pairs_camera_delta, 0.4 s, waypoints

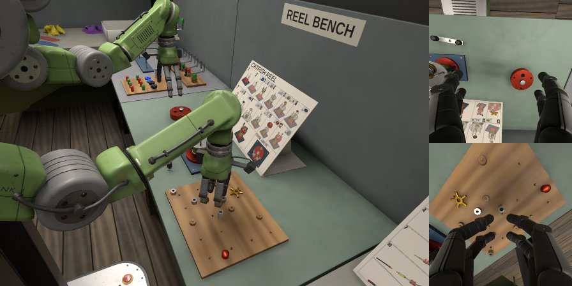R 1 138 671, -6 82 57, -29 54 -79, 21, tips 18 -19 146, 18 19 147, -18 19 147, -18 -19 147. L -174 -220 973, -5 82 57, -43 -53 72, 126, tips 18 74 147, 18 -74 147, -18 -74 147, -18 74 147. Base. Camera 588, 6 -82 -57

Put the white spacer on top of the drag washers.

R: position x=-2 y=+47 z=+28 rotation rx=-0.2 ry=+0.0 rz=-0.1 grip=+1 thumb thumb_x=+0 thumb_y=+0 thumb_z=+0 index index_x=+0 index_y=+0 index_z=+0 middle middle_x=+0 middle_y=+0 middle_z=+0 ring ring_x=+0 ring_y=+0 ring_z=+0 | L: rotation rx=+0.0 ry=+0.0 rz=+0.0 | base forward=+0 left=+0 turn_left=+0.0
